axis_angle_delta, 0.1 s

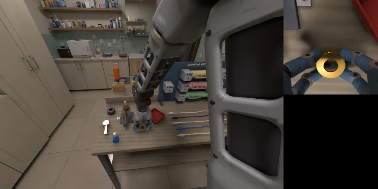R 672 143 22, 0 0 -100, 1 -100 0, 26, tips 20 -20 145, 18 22 145, -18 21 146, -18 -22 146. Camera 322 181 493, 82 -8 -56, -10 -100 0

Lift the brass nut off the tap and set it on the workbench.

position: -0.1 0.0 -0.6; rotation: 0.27 -0.14 -0.95 0.7; gripper: 1.1; thumb: -0.2 2.8 -1.4; index: 0.2 -4.0 -2.2; middle: 0.2 -4.0 -2.3; ring: 0.2 4.0 -2.3
